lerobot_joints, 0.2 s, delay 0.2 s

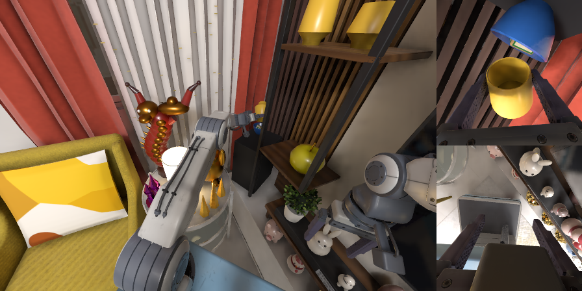R joints -10 -14 141 0 53 9, 484 -151 899, 0 0 -100, 0 -100 0, 80. L joints 6 67 50 109 35 -86, 1079 132 902, 86 -46 -21, 28 78 -57, 70. Torso joints 556. Camera 239 35 1317, 72 32 -61, 41 -91 0
{"right_j1.pos": -9.5, "right_j2.pos": -14.3, "right_j3.pos": 141.4, "right_j4.pos": 0.0, "right_j5.pos": 52.9, "right_j6.pos": 9.5, "right_grip.pos": 100, "left_j1.pos": 5.7, "left_j2.pos": 67.5, "left_j3.pos": 50.0, "left_j4.pos": 109.4, "left_j5.pos": 35.4, "left_j6.pos": -85.9, "left_grip.pos": 87, "t1.pos": 556.5}

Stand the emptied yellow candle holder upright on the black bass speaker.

{"right_j1.pos": -9.5, "right_j2.pos": -14.3, "right_j3.pos": 141.4, "right_j4.pos": 0.0, "right_j5.pos": 52.9, "right_j6.pos": 9.5, "right_grip.pos": 100, "left_j1.pos": 5.5, "left_j2.pos": 67.1, "left_j3.pos": 51.1, "left_j4.pos": 110.1, "left_j5.pos": 35.7, "left_j6.pos": -94.1, "left_grip.pos": 75, "t1.pos": 556.5}
